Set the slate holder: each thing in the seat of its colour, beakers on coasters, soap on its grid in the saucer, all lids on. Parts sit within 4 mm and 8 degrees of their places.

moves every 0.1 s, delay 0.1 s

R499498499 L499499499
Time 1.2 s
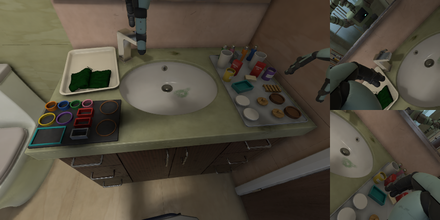C552 R590556318500600500481500598081t513490603i518589604m503590605e626514228 L491529314500600500519500402081t513510603i518411604m503410605e426487262 E488538

R499495498e499494501 L499495498
R500489497501500500500e496483498 L499489497501500500500e502490496
R500481497e496472497 L500481496e503481492
R499475496e497468500 L500475495e505476491
R499472497e499468501 L499472496e505475491
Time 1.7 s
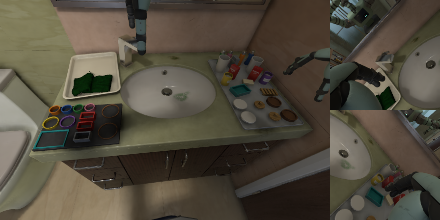C551 R589556320500600501481499598081t513490603i518589604m503590605e624513229 L491529317500600501519501402081t513510603i518411604m503410605e426488262 E488538

R499474499e500472503 L499475498e504477493
R499478500e502476503 L499479500e504479495
R499481500e503478503 L499481501e504480496
R499480500e503478503 L499480500e503480496
R500478499e502478502 L499479499e503479495
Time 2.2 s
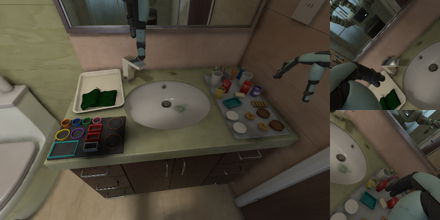C547 R588558328500600500481500598081t513490603i518589604m503590605e623512238 L489531324500600500520500402081t513510603i518411604m503410605e427490265 E488538

R499479498e503480503 L498480499e503480495
R499480499e503480503 L498480499e504480496
R499480500e503480504 L499481500e504481497
R499482500e503481504 L499483501e504481498
R499486500e503482505 L499486501e503482498
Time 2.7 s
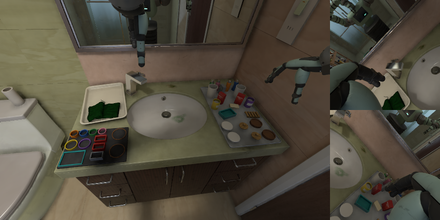C544 R586561336500600500480500598081t513490603i518589604m503590605e622514246 L487534332500600500520500402081t513510603i518411604m503410605e427492269 E488538

R499492500500500500500e501487504 L498492500e502489500
Re499495503 L498498499e501497501
hold
R499497499500500500500
L499497499500500500500
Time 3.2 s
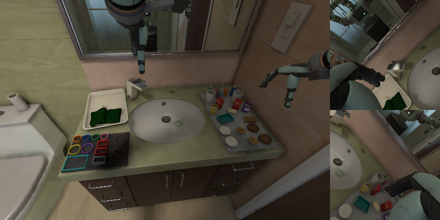C543 R585564339500600500480500598081t513490603i518589604m503590605e622513250 L486537335500600500520500402081t513510603i518411604m503410605e427492271 E488538

hold
L500497497 B499499503
B497498511
B495496523
B492493535
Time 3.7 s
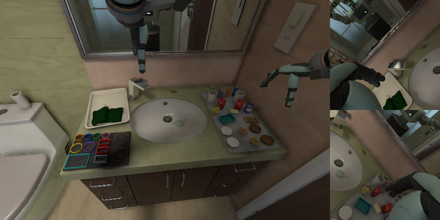C543 R586564338500600500480500598081t513490603i518589604m503590605e622513248 L487537334500600500520500402081t513510603i518411604m503410605e428492271 E488538

B489491546
R500498498 B488490556
B486488564
B484486570
B484485573
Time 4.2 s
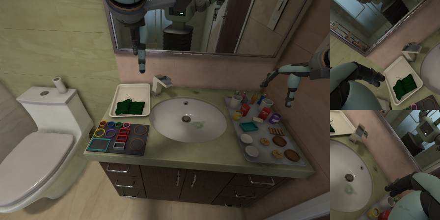C543 R586564338500600500480500598081t513490603i518589604m503590605e623513247 L487537334500600500520500402081t513510603i518411604m503410605e428492273 E488538

B484485575
B484485575
B484486573
B485487568
B486488562
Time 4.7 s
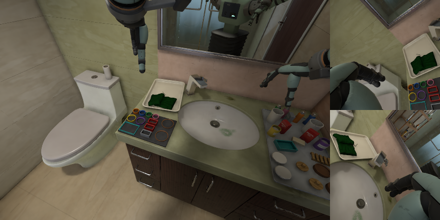C543 R585564339500600500480500598081t513490603i518589604m503590605e622514247 L487537335500600500520500402081t513510603i518411604m503410605e428492274 E488538

B488490554
B490492544
B492494533
B495496521
B498498509
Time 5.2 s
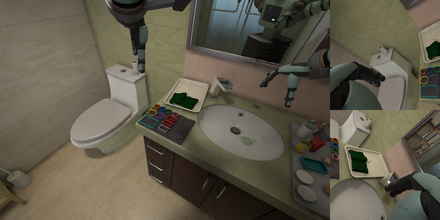C543 R585564339500600500480500598081t513490603i518589604m503590605e622514249 L486537335500600500520500402081t513510603i518411604m503410605e427492272 E488538

hold
hold
hold
hold
E499500
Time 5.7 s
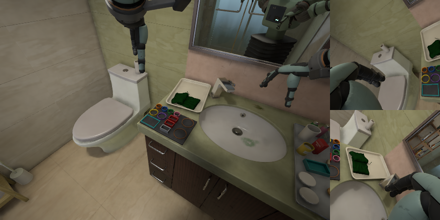C543 R585564338500600500480500598081t513490603i518589604m503590605e623513249 L487537334500600500520500402081t513510603i518411604m503410605e427492271 E488538

E483503
E455509
E422516
E399521
E393522
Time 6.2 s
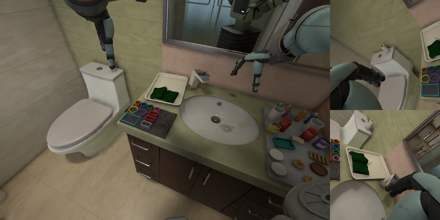C546 R560563354500600500460500592081t513490603i518589604m503590605e615513275 L464536330500600500540500408081t513510603i518411604m503410605e420491255 E476540

E408519
E440512
hold
hold
hold
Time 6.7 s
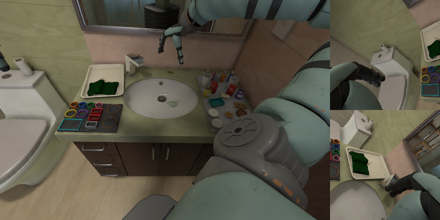C549 R509562369500600500429500570081t513490603i518589604m503590605e590511316 L429535310500600500571500430081t513510603i518411604m503410605e416490224 E454545

hold
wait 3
R498500498500499500500
R493503497500497499500
R487507496500495498500
R480513495500493498500
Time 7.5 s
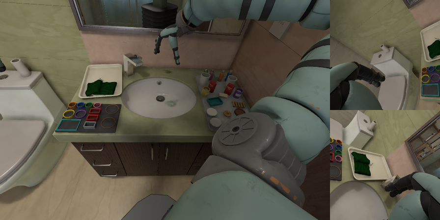C549 R506563368501600500426501567081t513490603i518589604m503590605e588513318 L429535309500600500572500431081t513510603i518411604m503410605e416490223 E454545

R475517493501491498500
R473519493501491499500
R474519494501493502500e490543528
R479519498501496505500e493555524
R489518505501501508500e499566516
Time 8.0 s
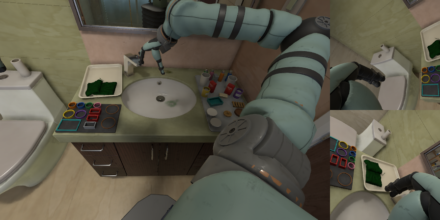C549 R492574366501600501417501556081t513490603i518589604m503590605e583529332 L429535309500600500572500431081t513510603i518411604m503410605e416490223 E454545

R501517513501507511500e502576506
R519519522500516512500e509580492
R541523530499524511500e514579477
R565528534498532509500e517575463
R589534531497538505500e519567451
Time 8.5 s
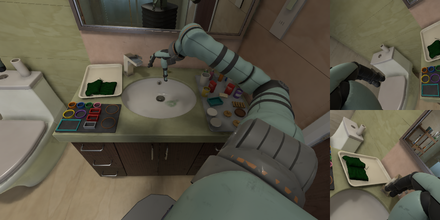C549 R503586378482598503437486577081t513490603i518589604m503590605e587569331 L429535309500600500572500431081t513510603i518411604m503410605e416490223 E454545

R610540520496542501500e519556441
R624543505495544497500e518544436
R628541487494544494500e516532435
R622535471493540492500e512522439
R609527461493536491500e508513446
